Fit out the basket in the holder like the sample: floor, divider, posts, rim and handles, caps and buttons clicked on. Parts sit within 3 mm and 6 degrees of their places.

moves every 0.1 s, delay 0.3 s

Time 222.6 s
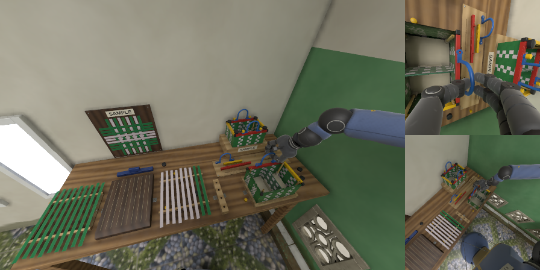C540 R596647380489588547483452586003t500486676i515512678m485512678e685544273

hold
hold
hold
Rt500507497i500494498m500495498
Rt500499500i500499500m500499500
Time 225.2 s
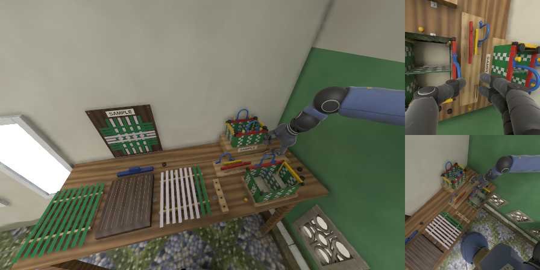C540 R591635385491592537482462591027t500475676i515524678m485524678e680535283

R485544524491500497500e467511549
R488548519491500498500e468516544
R491551515491499498500
R493552511491499497500
R494549507492500497500
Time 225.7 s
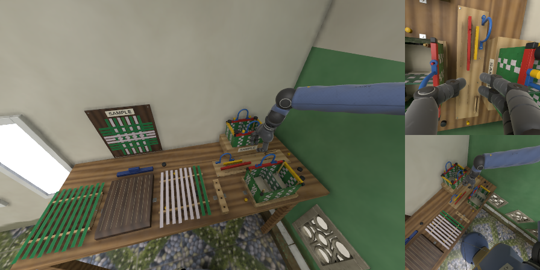C540 R582658403495598517480482596027t500475676i515524678m485524678e658534319

R495544504494500498500e477523525
R497536502496500499500e481519519
R498528500497500499500
R499521499497500499500
R499513499
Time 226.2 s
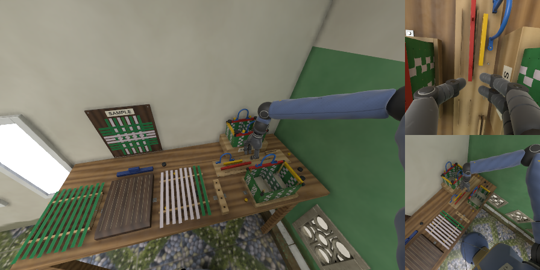C540 R580683406499600503479497598027t500475676i515524678m485524678e645545334

hold
hold
hold
hold
R500506500
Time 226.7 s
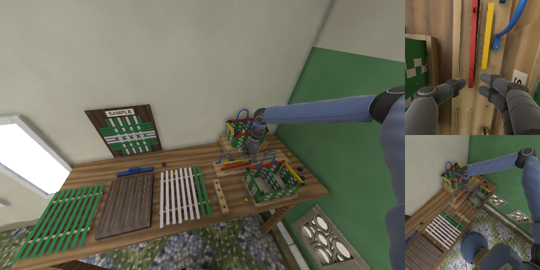C540 R580690406500600500479500598027t500475676i515524678m485524678e642549336

R501514501500499500500
R501518500
R500516500
R499511499e497507505
R499508498
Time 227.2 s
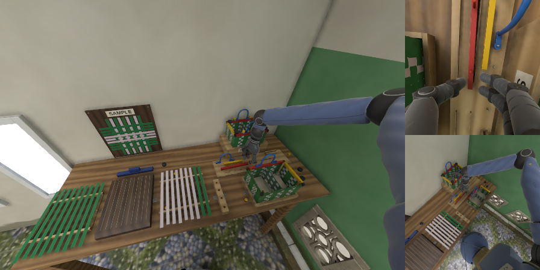C540 R580694407500600500478500598027t500475676i515524678m485524678e642551337

R498503499
hold
hold
hold
Rt500504500i500494499m500495500
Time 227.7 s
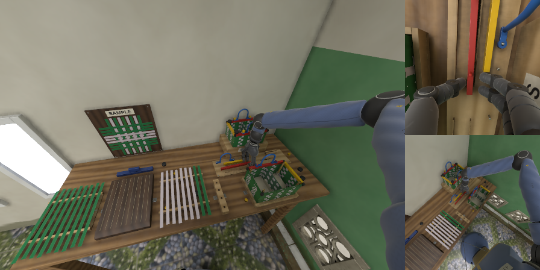C540 R580699407500600500478500598027t500475676i515524678m485524678e641554338

R499499498
Rt500504500i500494500
Rt500504500i500495500m500495500
Rt500504500i500496500m500495500
Rt500499500i500495500m500495500
Ri500495500m500495500
Ri500495500m500495500
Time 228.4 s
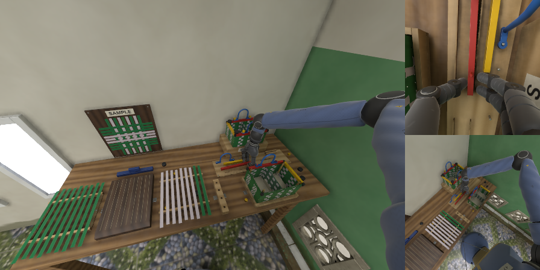C540 R580699407500600500478500598017t500479676i515518678m485519678e641554338

Ri500495500m500495500
Ri500499500m500495500
Rt500503499i500497499m500498499
Rt500511496i500492496m500493496
Rt500518493i500487494m500488494
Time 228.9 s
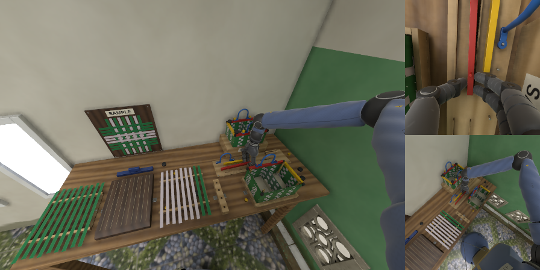C540 R580699407500600500478500598012t500477677i515512678m485512678e641554338

Rt500518493i500486494m500486494
Ri500486494m500486494
hold
R500496499
R500492499
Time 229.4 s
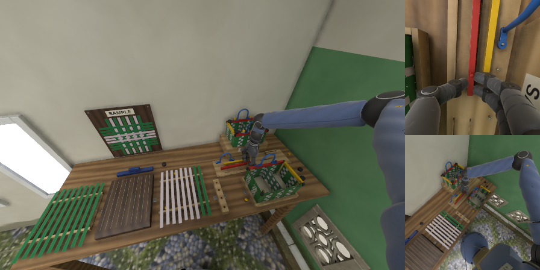C540 R580699407500600500478500598007t500481675i515511678m485511678e641554338

R499487499
R499484499
R499486499
hold
hold
